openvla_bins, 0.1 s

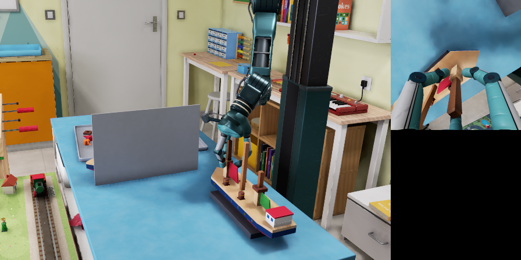R 101 95 1264, -12 94 33, 74 -14 66, 31, tips 0 -23 152, 20 12 152, -21 12 153. Base. Camera 624, 3 -94 -34

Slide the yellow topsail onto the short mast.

128 123 126 128 128 128 54 128 128 128 128 128 128 128 128 128 128 128 128
